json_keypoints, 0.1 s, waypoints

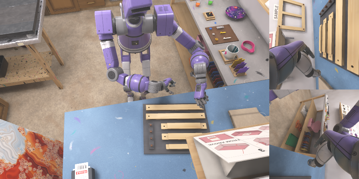R 385 244 76, 22 66 -72, -95 32 0, 30, tips 15 16 124, 15 78 125, 6 44 74, -10 40 66. L 555 402 167, 45 54 -71, -77 64 0, 31, tips 15 -15 124, 15 -78 125, 6 -44 74, -10 -40 66. Base. Camera 1030 -24 1230, -50 0 -87, 6 100 -4
{"right": {"points": [358.1, 164.7, 162.2, 408.7, 235.6, 75.9, 360.9, 251.8, 75.9], "thumb": [14.8, 15.5, 124.0], "index": [14.8, 78.3, 125.4], "middle": [6.0, 43.6, 74.5], "ring": [-9.9, 40.3, 66.1]}, "left": {"points": [500.9, 336.7, 252.2, 535.3, 417.7, 166.8, 574.3, 385.4, 166.8], "thumb": [15.3, -15.3, 124.3], "index": [14.8, -78.4, 125.4], "middle": [6.0, -43.5, 74.5], "ring": [-10.0, -40.1, 66.0]}, "base": [0.0, 0.0, 0.000]}

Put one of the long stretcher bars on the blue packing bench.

{"right": {"points": [360.2, 164.3, 162.0, 411.1, 234.8, 75.5, 363.1, 251.4, 75.7], "thumb": [14.5, 14.6, 124.4], "index": [15.0, 78.4, 124.9], "middle": [7.0, 43.6, 74.4], "ring": [-10.1, 40.3, 66.6]}, "left": {"points": [502.8, 335.9, 251.5, 536.8, 417.0, 166.0, 575.9, 384.7, 166.0], "thumb": [14.5, -14.6, 124.4], "index": [15.0, -78.4, 124.9], "middle": [7.0, -43.5, 74.3], "ring": [-10.0, -40.4, 66.5]}, "base": [84.3, -48.4, 0.111]}
